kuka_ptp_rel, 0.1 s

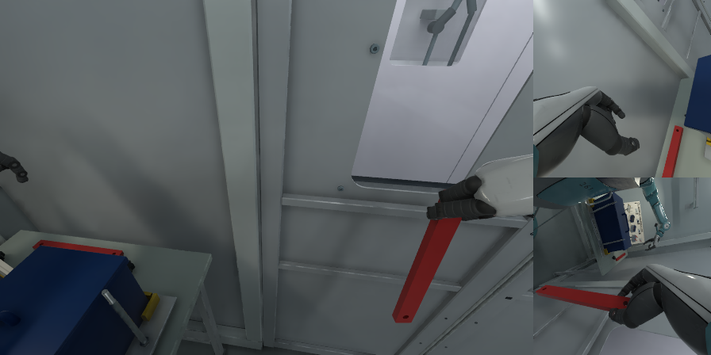R joints 85 80 -36 135 111 -70 -41, 406 -232 1069, 54 0 -84, 0 100 0, 11, tips 16 30 124, 16 67 125, 6 45 62. L joints 90 88 -61 91 111 -63 -41, 526 479 1017, 26 2 -97, -75 64 -18, 29, tips 16 -16 125, 15 -77 125, 6 -43 74. Torso joints 206. Base. Head 0 36. Camera 200 0 1274, 81 0 -59, 0 -100 0

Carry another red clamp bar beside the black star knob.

R: PTP_REL {A1 0.04, A2 -0.10, A3 -0.02, A4 0.00, A5 -0.07, A6 -0.06, A7 0.08}
R: GRIP(0.0)
L: PTP_REL {A1 -0.02, A2 -0.02, A3 -0.01, A4 -0.07, A5 0.03, A6 0.00, A7 -0.07}
SET_base({forward 4.2, left -1.9, turn_left -0.67})
